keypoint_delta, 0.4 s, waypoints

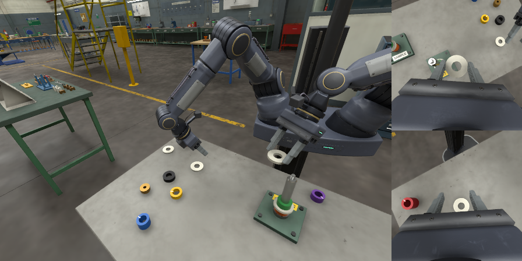R -10 472 585, 48 84 26, 47 0 -88, 63. L 222 355 398, -50 84 -20, -37 0 93, 54. Base. Camera 561, -4 55 84, 100 6 0

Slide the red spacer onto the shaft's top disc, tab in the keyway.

R415528631478500509500500524 L512489438502502481510501497 B500500500
